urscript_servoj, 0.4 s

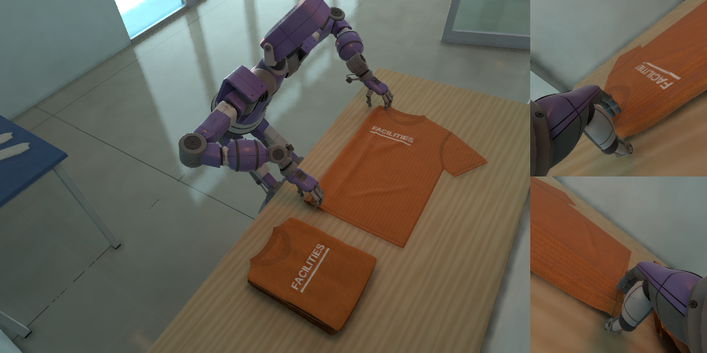R joints 93 93 -77 137 -143 50 -115, 444 -311 29, 13 0 -99, 99 0 13, 61, tips 15 9 124, 21 85 125, 4 84 125, -12 84 121. L joints 88 93 -73 138 36 -51 66, 441 309 29, 14 0 -99, -99 -1 -14, 61, tips 15 -9 125, 21 -85 125, 4 -84 125, -13 -85 121. Torso joints 315. Base. Camera 899 -1063 1134, -44 50 -74, 82 57 -10
servoj([1.6177, 1.6206, -1.3380, 2.3918, -2.4974, 0.8788, -2.0073]) # right
rq_move(94) # right
set_thumb([0.015, 0.009, 0.124]) # right
set_index([0.021, 0.085, 0.125]) # right
set_middle([0.004, 0.084, 0.125]) # right
set_ring([-0.012, 0.084, 0.121]) # right
servoj([1.5401, 1.6280, -1.2676, 2.4074, 0.6292, -0.8837, 1.1592]) # left
rq_move(94) # left
set_thumb([0.015, -0.009, 0.125]) # left
set_index([0.021, -0.085, 0.125]) # left
set_middle([0.004, -0.084, 0.125]) # left
set_ring([-0.013, -0.085, 0.121]) # left
set_torso([0.315])
set_base([0.000, 0.000, 0.0000])

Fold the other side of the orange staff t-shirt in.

servoj([1.6539, 1.6315, -1.2767, 2.3972, -2.3688, 0.9190, -2.0817]) # right
set_middle([0.004, 0.085, 0.125]) # right
servoj([1.5766, 1.6386, -1.2074, 2.4144, 0.7525, -0.9224, 1.0900]) # left
set_middle([0.004, -0.085, 0.125]) # left
